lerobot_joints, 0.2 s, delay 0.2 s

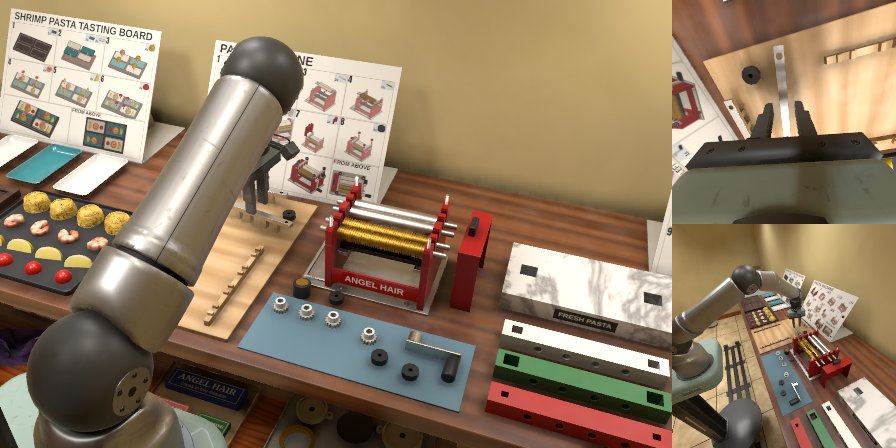R joints 9 58 37 77 142 -57 -46, 651 133 64, 0 0 -100, -99 15 0, 30. Torso joints 590. Base. Camera -286 -372 777, 76 28 -59, 35 -94 2
{"j1.pos": 9.4, "j2.pos": 57.9, "j3.pos": 37.3, "j4.pos": 77.4, "j5.pos": 142.4, "j6.pos": -57.2, "j7.pos": -46.2, "grip.pos": 27, "t1.pos": 590.0, "forward.pos": 0.0, "left.pos": 0.0, "turn_left.pos": 0.0}

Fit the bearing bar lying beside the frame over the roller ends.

{"j1.pos": 9.5, "j2.pos": 59.6, "j3.pos": 37.4, "j4.pos": 77.6, "j5.pos": 140.7, "j6.pos": -55.9, "j7.pos": -45.3, "grip.pos": 27, "t1.pos": 589.5, "forward.pos": 0.0, "left.pos": -0.1, "turn_left.pos": 0.0}
